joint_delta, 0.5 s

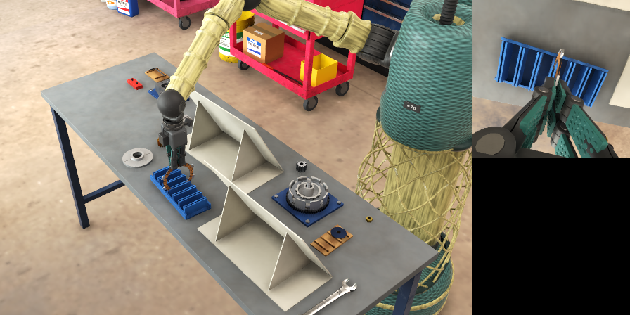R joints 128 45 24 80 -54 -62 27, 823 -533 144, 0 0 -100, 30 96 0, 2. Torso joints 676. Camera 1828 531 1301, -61 -49 -62, -62 78 -1

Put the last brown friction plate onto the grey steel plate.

R543501506519498463516498
